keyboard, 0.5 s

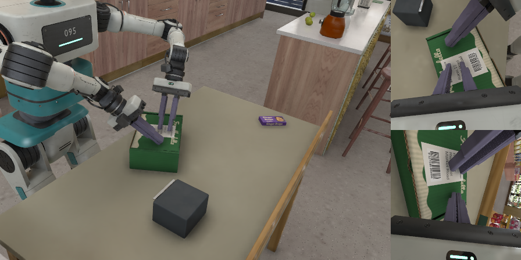R -58 626 903, 75 66 5, 66 -73 -19, 1. L -43 624 980, -9 85 -51, -97 4 24, 24. Base. Camera 1543, 6 54 84, 99 -10 0

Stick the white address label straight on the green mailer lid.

R> z5 L> d4 w15
